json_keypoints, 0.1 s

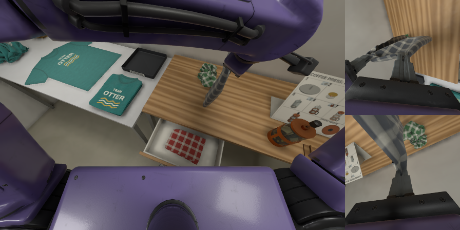R 593 -268 1325, 39 -30 -87, 63 77 2, 3. L 404 -198 1300, 58 -37 -73, -44 61 -66, 5. Base. Head 0 62. Camera 115 0 1522, 47 0 -88, 0 -100 0
{"right": {"points": [546.3, -232.9, 1429.8, 585.4, -277.3, 1324.8, 599.8, -259.6, 1325.2]}, "left": {"points": [335.2, -153.5, 1387.6, 399.0, -190.2, 1292.0, 409.8, -205.3, 1308.2]}, "base": [0.0, 0.0, 0.000], "head": [0.001, 1.083]}

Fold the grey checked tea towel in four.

{"right": {"points": [539.4, -222.3, 1434.5, 590.3, -278.1, 1340.7, 603.1, -262.7, 1340.6]}, "left": {"points": [358.3, -152.9, 1363.2, 426.3, -192.6, 1272.2, 432.4, -206.7, 1285.1]}}
